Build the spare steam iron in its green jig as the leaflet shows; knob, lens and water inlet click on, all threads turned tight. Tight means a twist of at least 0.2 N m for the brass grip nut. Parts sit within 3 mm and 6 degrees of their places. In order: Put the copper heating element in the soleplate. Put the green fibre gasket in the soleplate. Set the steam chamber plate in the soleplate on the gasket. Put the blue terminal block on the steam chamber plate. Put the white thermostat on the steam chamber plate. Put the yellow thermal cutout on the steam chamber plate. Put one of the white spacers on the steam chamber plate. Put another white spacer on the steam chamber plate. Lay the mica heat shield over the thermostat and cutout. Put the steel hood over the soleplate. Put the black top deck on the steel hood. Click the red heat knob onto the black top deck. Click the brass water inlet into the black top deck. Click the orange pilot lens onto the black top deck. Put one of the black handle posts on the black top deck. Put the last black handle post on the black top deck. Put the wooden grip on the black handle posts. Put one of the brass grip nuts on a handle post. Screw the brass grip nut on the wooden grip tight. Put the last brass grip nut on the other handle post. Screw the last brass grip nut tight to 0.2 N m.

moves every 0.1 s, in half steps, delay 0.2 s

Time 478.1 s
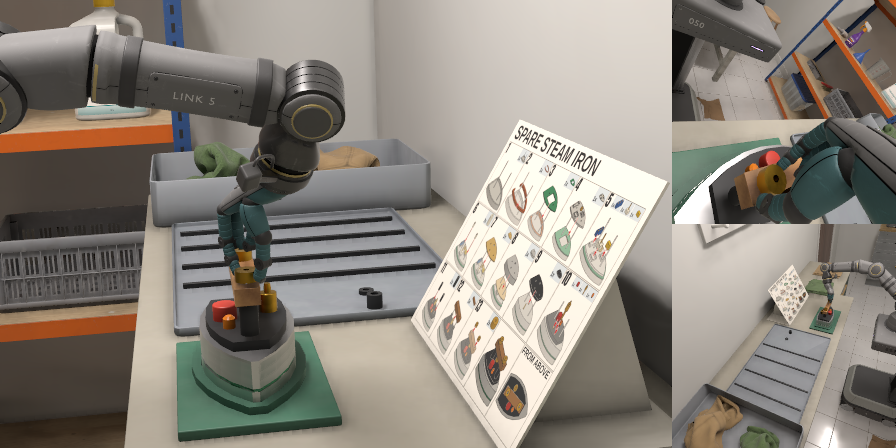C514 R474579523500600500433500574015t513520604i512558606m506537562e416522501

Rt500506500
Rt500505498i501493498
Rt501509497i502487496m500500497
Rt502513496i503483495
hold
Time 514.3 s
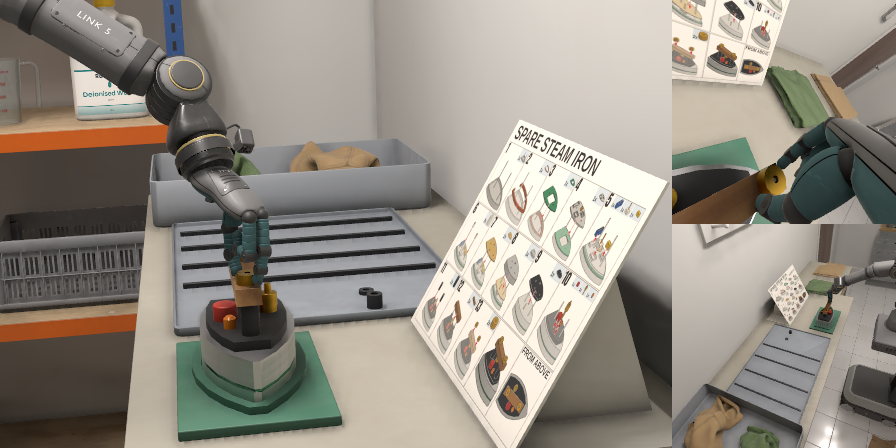C514 R473579523500600499567500425019t513518604i513561605m506537561e385493538

hold
hold
hold
Rt500502500i500497500
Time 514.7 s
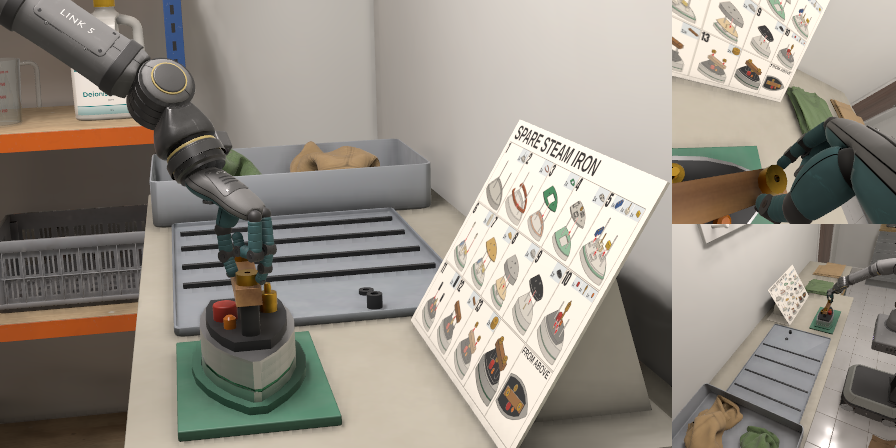C514 R473579523500600499576500435019t513518604i513562605m506537562e384492537

Rt500504500i500495500
Ri500495500
Rt500503500i500497500
R502500499502504499500t500503501i500500499m499500501
R500500500502510499500
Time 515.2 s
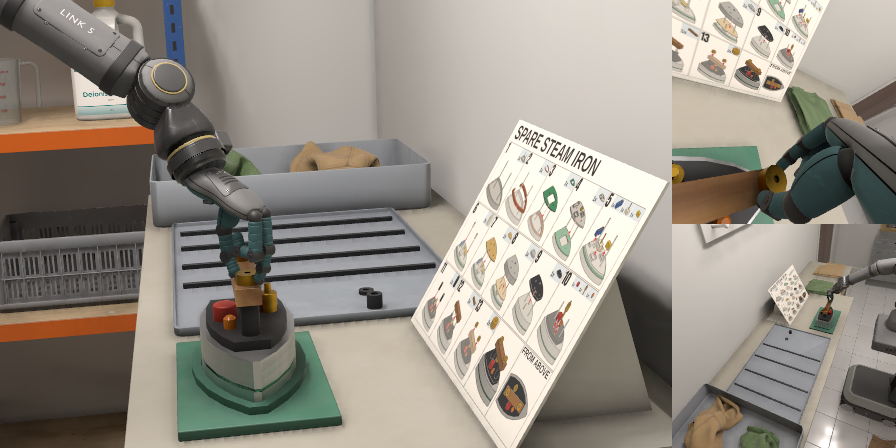C514 R473579523500600499575500434014t513521604i513558606m506537562e384492537

R500500500500518500500t500499500i500498500
R500500500500530500500t500504498i501493499m500500499
R502500499500546500500t501510497i502488498m500500497
R502500499500564500500t501513496i502485496
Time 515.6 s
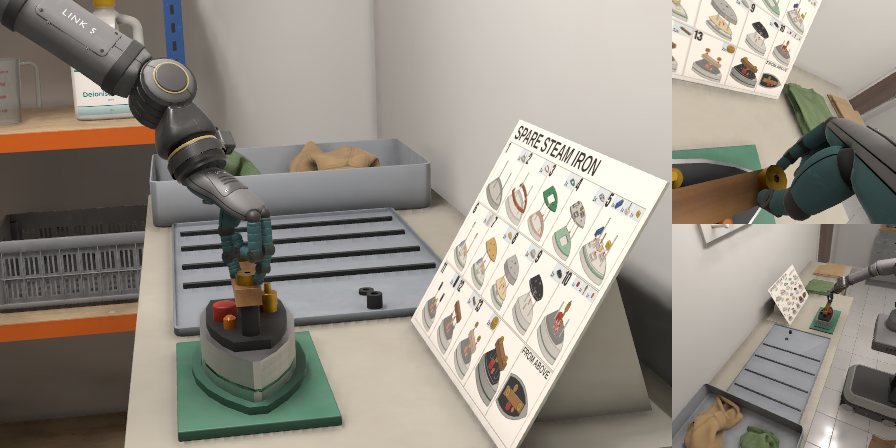C514 R473579523500600500571500430013t513522605i513559605m505537562e385493537

R502500499500588500500m500500497
R500500500500608500500m500500497
R500500500500620500500
R500500500500626500500t505512497m500500497
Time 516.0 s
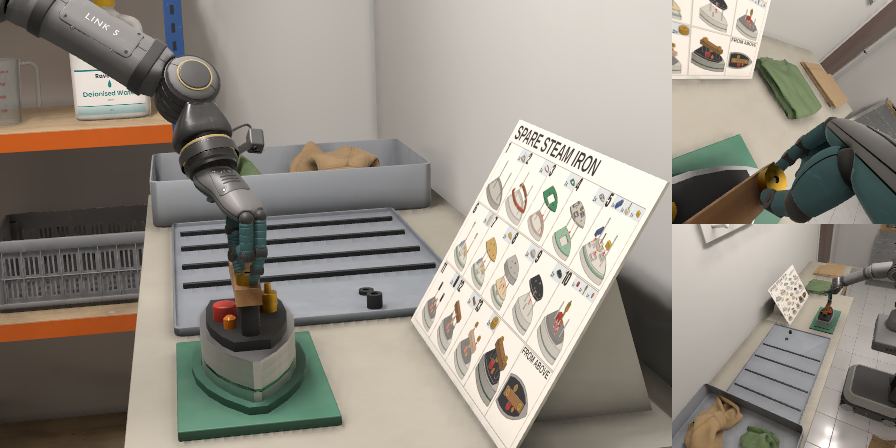C514 R474579523500600500542500409010t511524604i514555605m505537559e389496543

R500500500501628502500i501489497
R498500501501628502500
R498500501501628502500t506512497m500500498
R498500501501626502500
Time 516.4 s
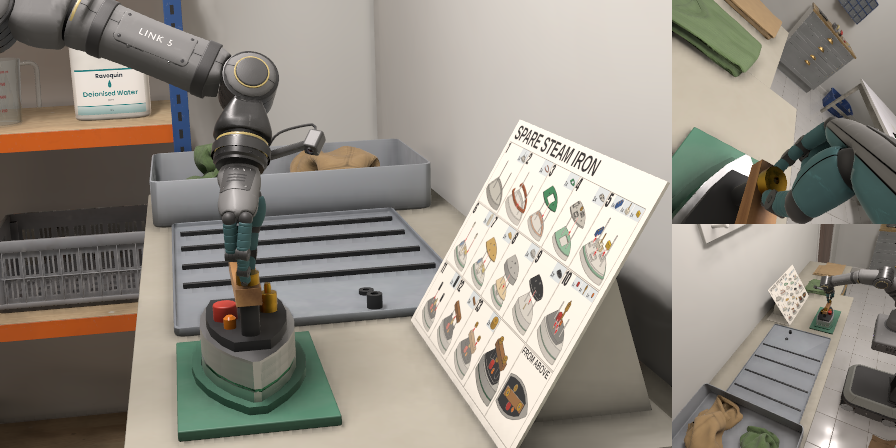C514 R474579523501600500466500406010t510524604i514555605m505537555e404511549

R498500501501614502500
R500500500501600502500t507512497m500501498
R500500500501578502500
R500500500501558502500
